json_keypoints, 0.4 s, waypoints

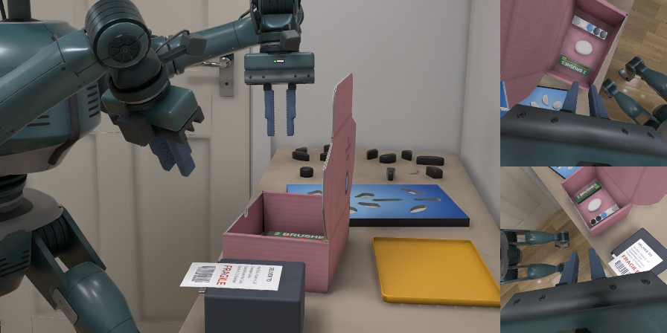R 492 -110 196, -13 56 -81, 99 7 -12, 20. L 454 177 192, 13 -14 -98, -83 -55 -3, 20. Base. Camera 1112 -770 411, -59 77 -24, 80 61 0
{"right": {"points": [507.9, -177.2, 293.8, 472.2, -110.9, 198.3, 511.5, -108.2, 193.7]}, "left": {"points": [438.0, 194.0, 309.7, 437.2, 165.9, 191.3, 470.5, 187.8, 192.6]}, "base": [0.0, 0.0, 0.000]}

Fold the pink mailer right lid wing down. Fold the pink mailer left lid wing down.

{"right": {"points": [508.0, -177.1, 293.6, 472.4, -110.8, 198.1, 511.8, -108.1, 193.6]}, "left": {"points": [438.4, 194.2, 309.6, 437.4, 166.1, 191.2, 470.7, 188.1, 192.4]}, "base": [9.3, -44.0, 0.209]}
